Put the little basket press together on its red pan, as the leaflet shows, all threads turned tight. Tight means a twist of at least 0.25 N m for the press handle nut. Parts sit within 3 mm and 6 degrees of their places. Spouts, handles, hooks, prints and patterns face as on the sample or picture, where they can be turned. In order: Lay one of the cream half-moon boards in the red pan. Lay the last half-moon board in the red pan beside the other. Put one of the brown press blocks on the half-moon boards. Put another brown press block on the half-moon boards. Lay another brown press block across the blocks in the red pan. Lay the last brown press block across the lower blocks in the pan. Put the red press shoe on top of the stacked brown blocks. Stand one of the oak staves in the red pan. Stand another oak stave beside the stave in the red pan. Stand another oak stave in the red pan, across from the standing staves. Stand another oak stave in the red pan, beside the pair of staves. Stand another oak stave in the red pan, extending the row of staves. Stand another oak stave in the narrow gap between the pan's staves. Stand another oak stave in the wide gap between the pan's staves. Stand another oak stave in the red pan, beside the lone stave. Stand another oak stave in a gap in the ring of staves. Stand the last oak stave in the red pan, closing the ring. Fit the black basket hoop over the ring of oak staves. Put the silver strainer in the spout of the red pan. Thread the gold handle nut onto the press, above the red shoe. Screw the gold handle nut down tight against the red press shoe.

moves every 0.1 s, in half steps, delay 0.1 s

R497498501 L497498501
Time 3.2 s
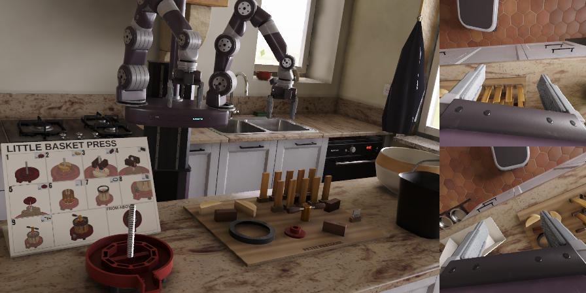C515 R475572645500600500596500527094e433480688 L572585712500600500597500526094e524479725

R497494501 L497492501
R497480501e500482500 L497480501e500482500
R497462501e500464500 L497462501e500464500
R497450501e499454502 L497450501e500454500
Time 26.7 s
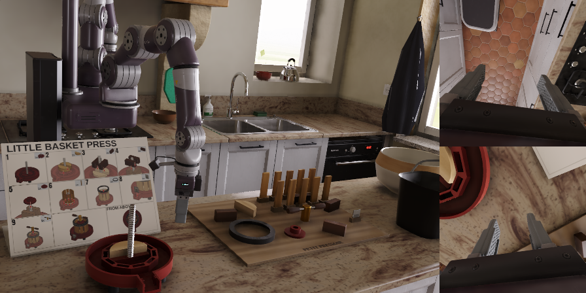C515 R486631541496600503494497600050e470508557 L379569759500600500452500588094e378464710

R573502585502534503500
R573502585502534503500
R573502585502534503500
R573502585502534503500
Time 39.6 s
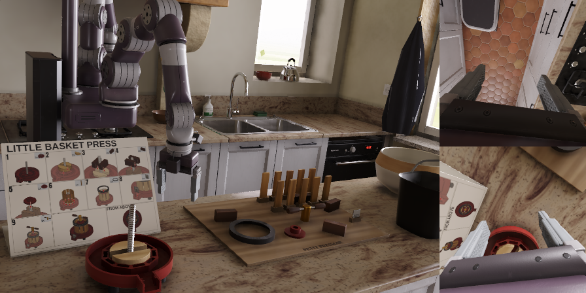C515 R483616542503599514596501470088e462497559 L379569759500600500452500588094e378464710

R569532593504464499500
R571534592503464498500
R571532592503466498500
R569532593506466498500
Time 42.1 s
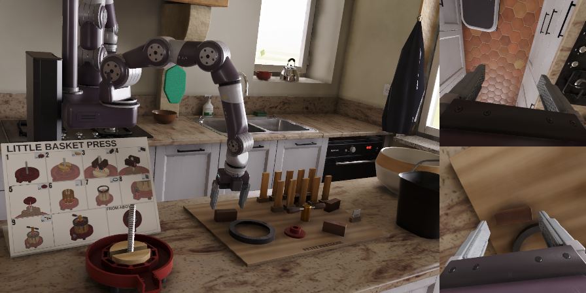C515 R519642590493598520595500532088e496522587 L379570759500600500452500588094e378464710

R496526505
R497512502
R497504502
hold
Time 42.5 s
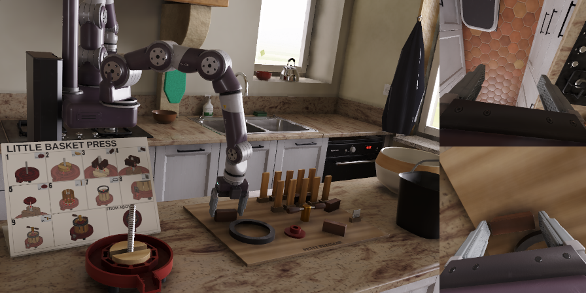C515 R519648592493598520595500532088e498527588 L379570759500600500452500588094e378464710

hold
R497498500500500500460
R497498500500500500460
R497498500500500500460
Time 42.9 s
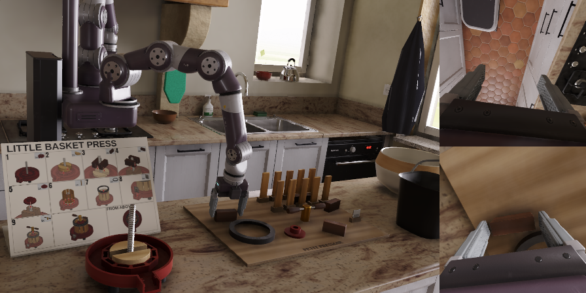C515 R519648592493598520595500532076e498527588 L379570759500600500452500588094e378464710

R497498500500500500490
R497494500500500500490
R496478498500500500490
R491458492500502500500
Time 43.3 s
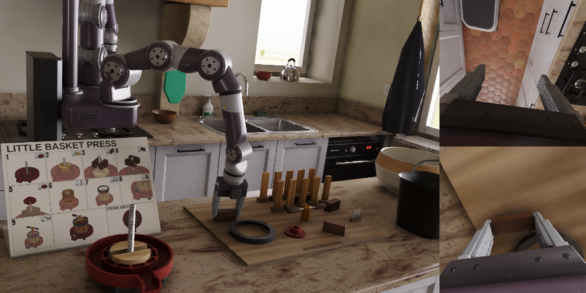C515 R519647592493598520595500532071e498527588 L379570759500600500452500588094e378464710

R469448468502510499500
R445448443502518499500
R432448428502522499500
R430450425501524502500
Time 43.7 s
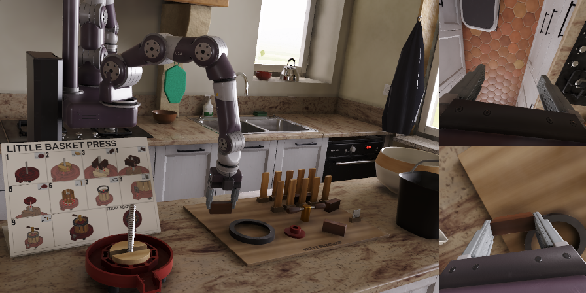C515 R512637584496598521597499523071e493517583 L379570760500600500452500588094e378464710

R431450424500526500500
R431450424498528501500
R431452424498530501500
R432452426498532501500
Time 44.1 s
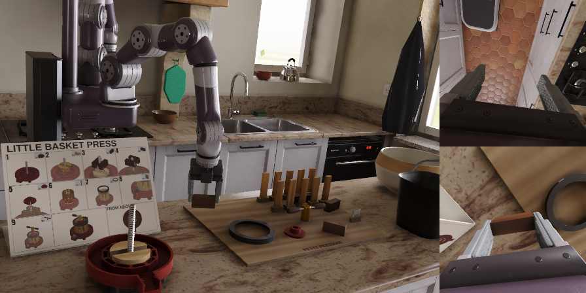C515 R498627568501598522600498505071e481506570 L379569759500600500452500588094e378464710

R433452423500534500500
R433452423500534500500
R433452423501536502500
R434452422500536503500
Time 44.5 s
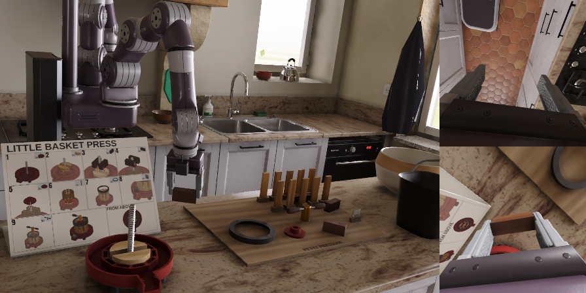C515 R484617552507598521598497480071e466498561 L379569759500600500452500588094e378464710

R436452423501534502500
R434452422500534500500
R433452423502536499500
R433452423503536500500
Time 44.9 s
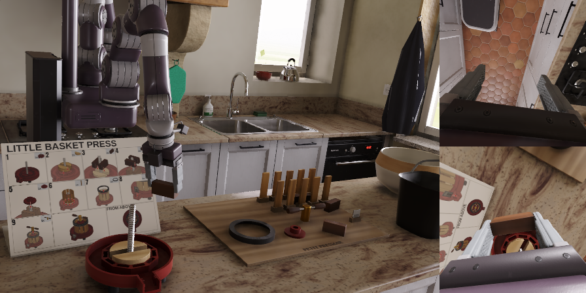C515 R471608536512597520590498457071e451492556 L379569759500600500452500588094e378464710

R434456422503536500500
R433460420503536500500
R432472418501536502500
R433488420501538504500
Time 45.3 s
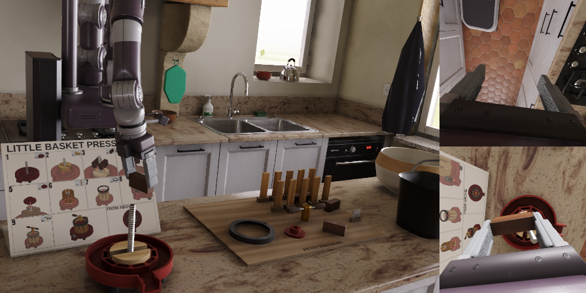C515 R457599519518597518576499435071e438489552 L379569759500600500452500588094e378464710

R438516424499536506500
R446546431496534505500
R472576446496526505500
R500596463496518505500
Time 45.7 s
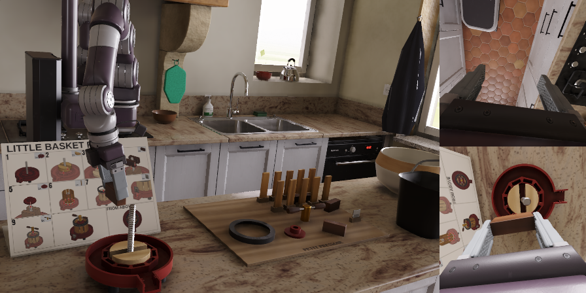C515 R444605504519597514557501418071e430496545 L379569759500600500452500588094e378464710

R523604481497510502500
R534600492496506501500
R529580499
R518558501
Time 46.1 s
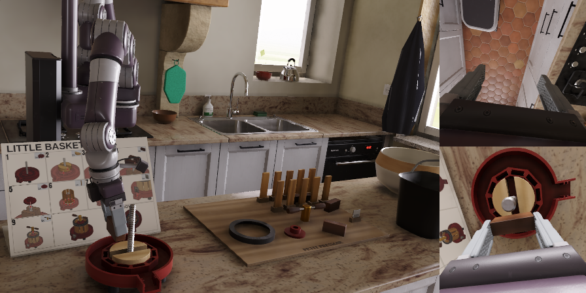C515 R449625500518598512552501414071e432513537 L379569759500600500452500588094e378464710

R508530501
hold
R500498503
hold
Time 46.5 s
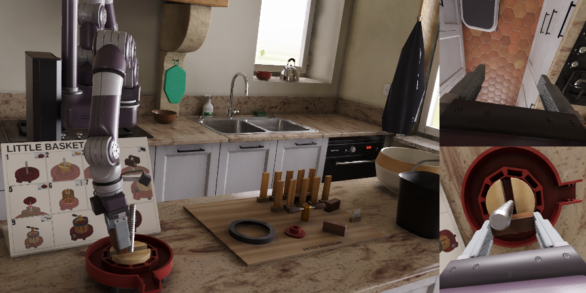C515 R450631500518598511552500414071e434519535 L379569759500600500452500588094e378464710

hold
hold
R502498503
R504498505
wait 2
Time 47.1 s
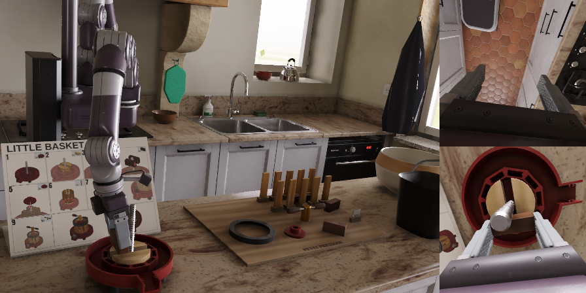C515 R450631500518598511552500414071e434519535 L379569759500600500452500588094e378464710

hold
R502502503
R506506505498500501500
R506508505
R504510505
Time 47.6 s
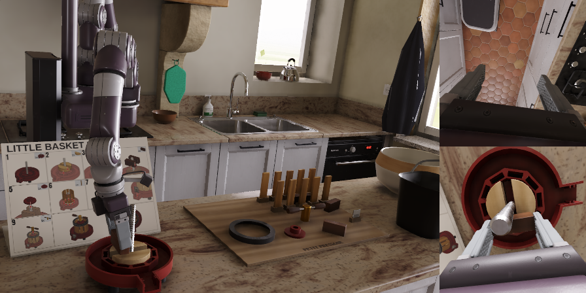C515 R451632500518598511552500414071e435520535 L379569759500600500452500588094e378464710

R502512506
R501510504
R501504502
hold
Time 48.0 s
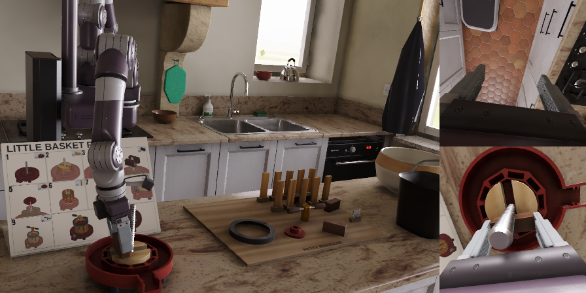C515 R451634501518598511552500414071e435521535 L379569759500600500452500588094e378464710

R500500503
hold
R500500503498500501510
R500500503498500501508
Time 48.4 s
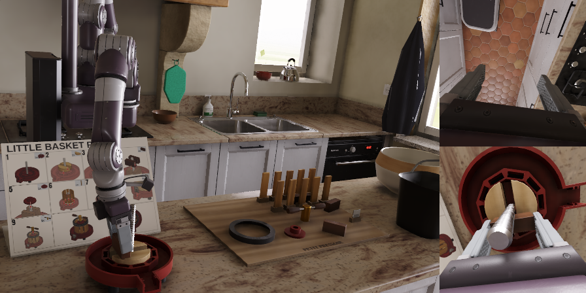C515 R451634501518598511552500414071e435522535 L379569759500600500452500588094e378464710

R501496502
R497478500500500500500
R496462501
R506456515498490501500
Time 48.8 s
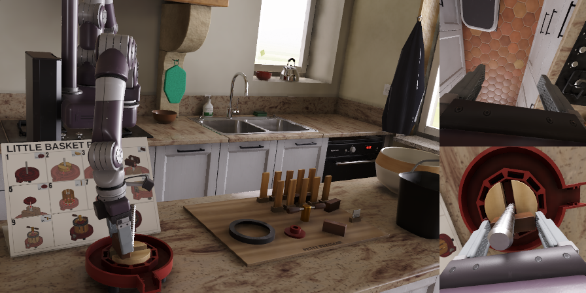C515 R451633501517598510552500414079e435520535 L379569759500600500452500588094e378464710

R523462535498478501500
R540474550497470502500
R550486560495466504500
R553492565497462502500
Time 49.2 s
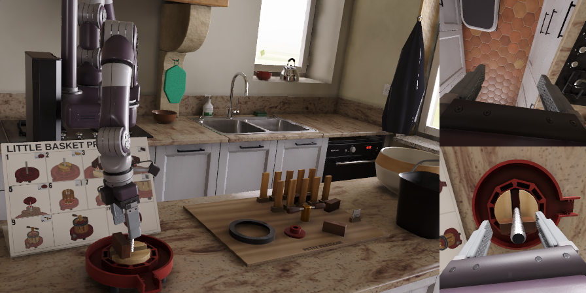C515 R455626506515598510562499422079e438512539 L379569759500600500452500588094e378464710

R554494562497462502509
R552494563497462502500
R552494563498462501500
R552494563498462501500
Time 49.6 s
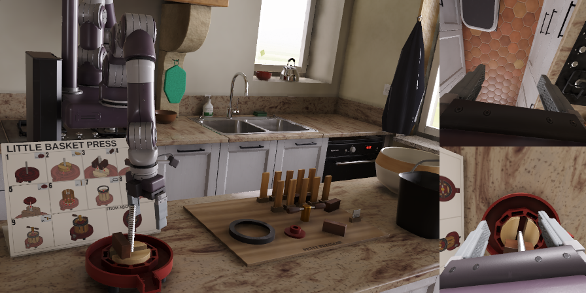C515 R466625519510599511581498441088e448507545 L379569759500600500452500588094e378464710

R551492562498462501500e549482526 Le500502500
R550492565500462503500
R551494562501462502500
R551494562501464502500
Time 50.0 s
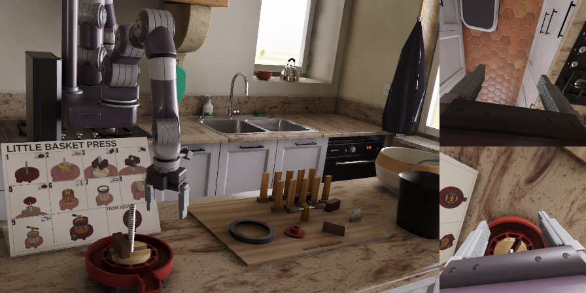C515 R477624531505599511594499466088e459504551 L379569759500600500452500588094e378464710

R551494562500464500500
R551494562500462500500
R551494562501462502500
R552492563503462500500
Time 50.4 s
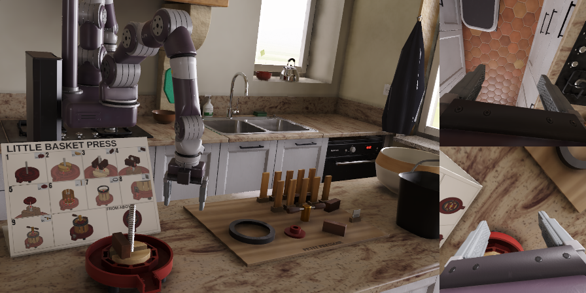C515 R488623544501599512600500492088e469502559 L379569759500600500452500588094e378464710

R551492562503464500500
R551494562503464500500
R551494562504462502500
R551494562506462501500
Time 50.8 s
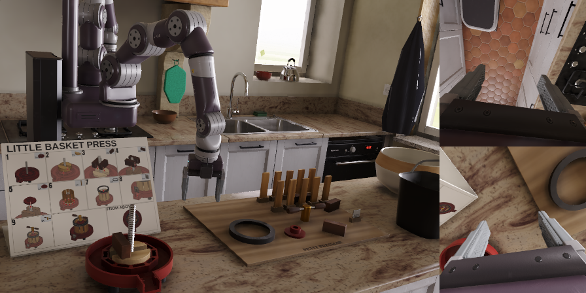C515 R499622557496599513598502519088e477502568 L379569759500600500452500588094e378464710

R551494559506462501500
R551494559504464499500
R551492562506464501500
R551492562506464501500
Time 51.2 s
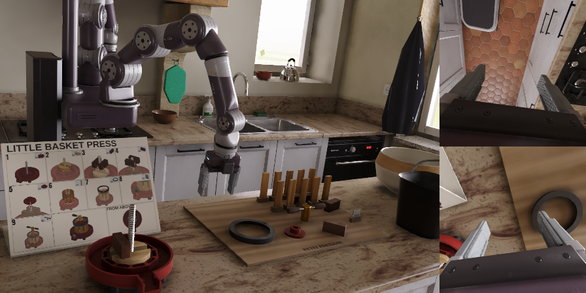C515 R510621569491599514589502545088e485503578 L379569759500600500452500588094e378464710

R547494557506466501500
R538496544504472499500
R525496531504480499500
R512496516
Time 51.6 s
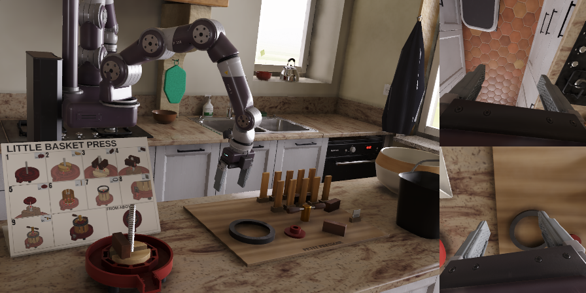C515 R520620581486598514576501565088e491506586 L379570759500600500452500588094e378464710

hold
R497498500502500499500
hold
hold
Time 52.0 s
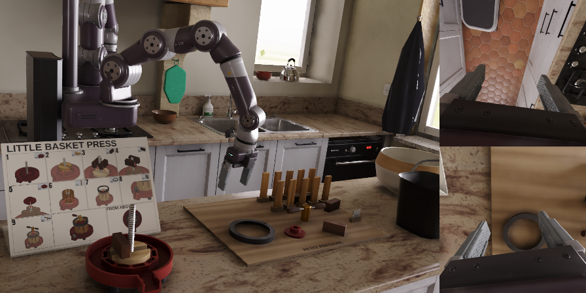C515 R522620583486598515573500568088e491507588 L379570759500600500452500588094e378464710

hold
hold
R496498501
R494498499
hold
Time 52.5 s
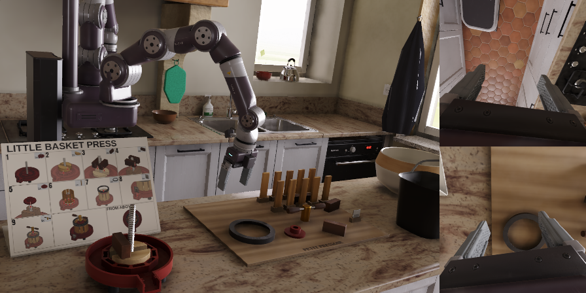C515 R521620583486598515573500568088e491507587 L379570759500600500452500588094e378464710

hold
R497498500
hold
B502500500
B508499501
B517499501
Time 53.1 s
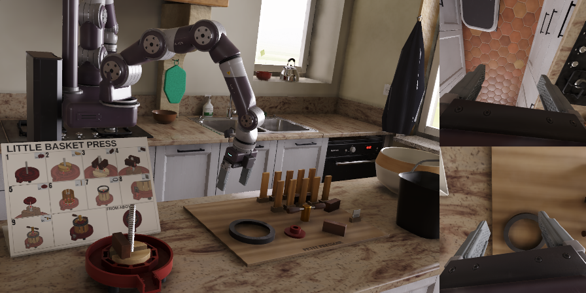C515 R521620583486598515573500568088e491506587 L379569759500600500452500588094e378464710

B527499501
B537499501
B545498501
B552497502
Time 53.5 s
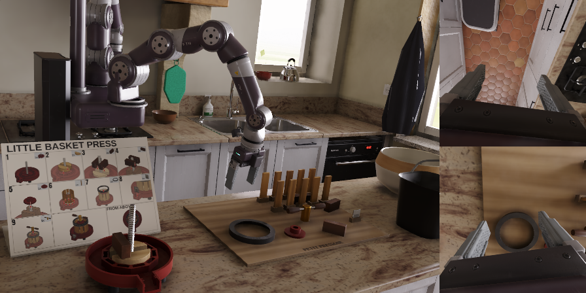C515 R529619587487598515573499569088e501506592 L387569763500600500451500587094e387464714

B557497502
B562497502
B565498502
B567497502
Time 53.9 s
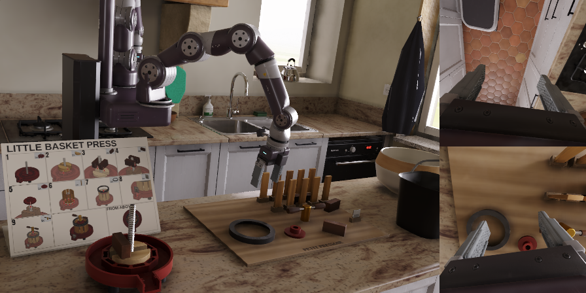C515 R551620599486598515572500569088e522506603 L408569774500600500451500587094e407464725

B568497502
B567497502
B565498502
B560497502
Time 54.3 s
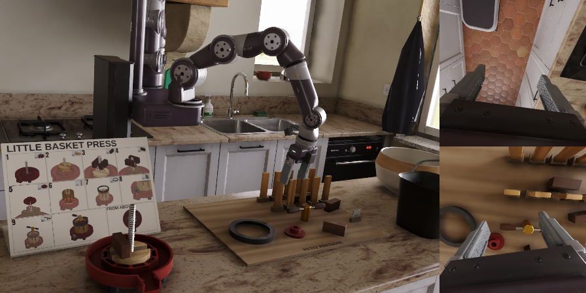C515 R577620613486598515572500569088e547506617 L433570787500600500450500587094e432464737

B555497502
B549498502
B542499501
B534499501
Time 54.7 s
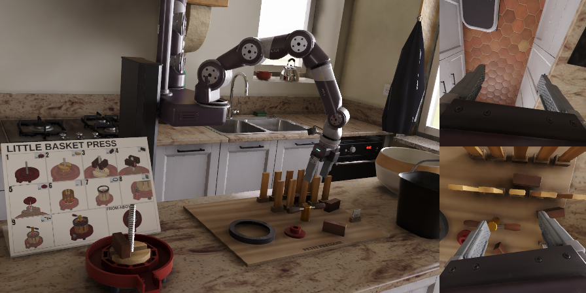C515 R598620624486598515572500570088e568506628 L453570798500600500450500587094e452464748

B525498501
B516499501
hold
hold
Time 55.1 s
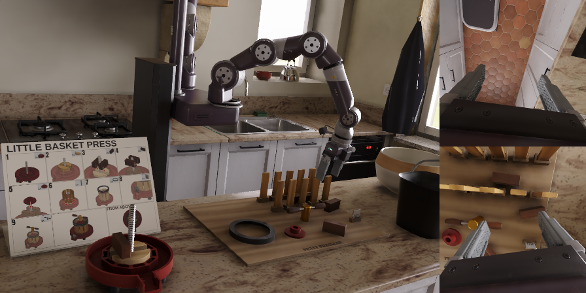C515 R609620630486598515571500570088e578506633 L463570803500600500450500586094e462464753

hold
hold
hold
hold
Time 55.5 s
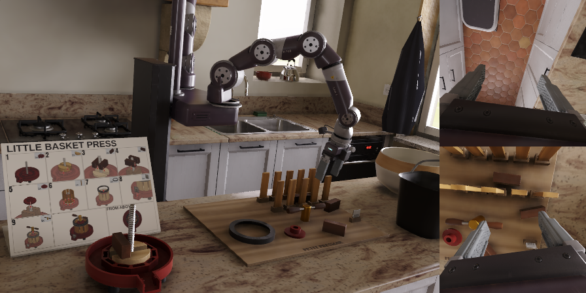C515 R607620629486598515571499570088e578506633 L461569803500600500450500586094e462464753

hold
hold
hold
R497500500
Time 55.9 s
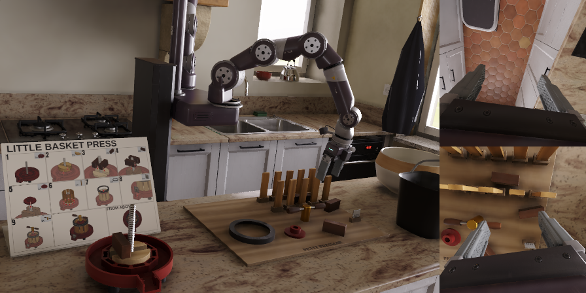C515 R608620630486598515571500570088e578506634 L463570803500600500450500586094e462464754

R513514505
R530530511
R549550517
R561562521
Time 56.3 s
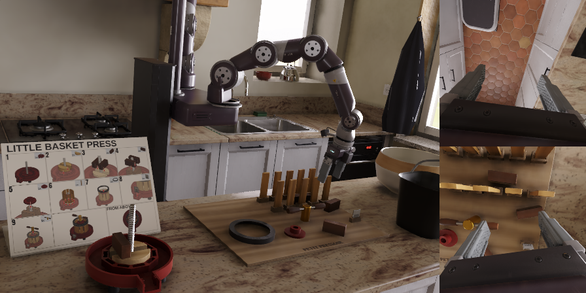C515 R611623631486598515571500570088e580510634 L462570803500600500450500586094e462464753

R544558518
R523546511
R505524507
hold
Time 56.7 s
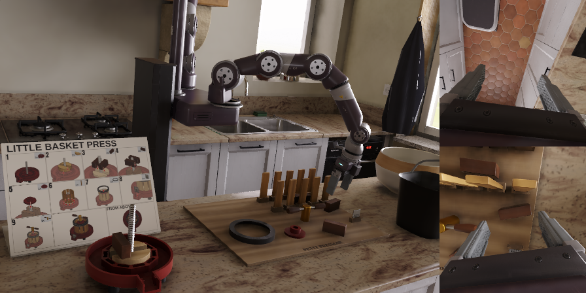C515 R620635634485598515571500570088e586525636 L463569803500600500450500586094e462464753

hold
R497498500
R500502500
R500518503
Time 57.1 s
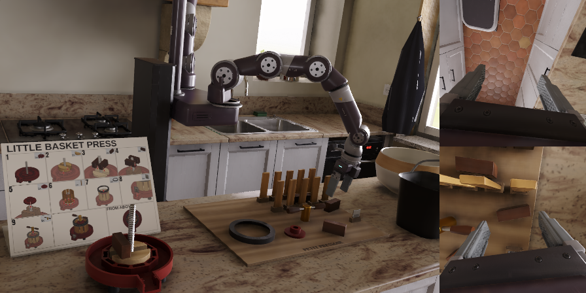C515 R620636635486598515571500570088e586525637 L462570803500600500450500586094e462464753

R496534505
R491546509
R491544509500500500500
R492538506
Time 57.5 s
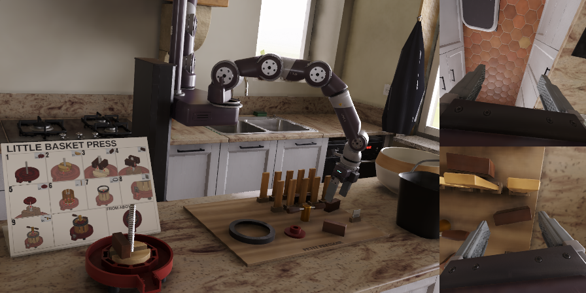C515 R620642636486598515571500570088e587531637 L462570803500600500450500586094e462464753

R493528505
R494514502
hold
hold
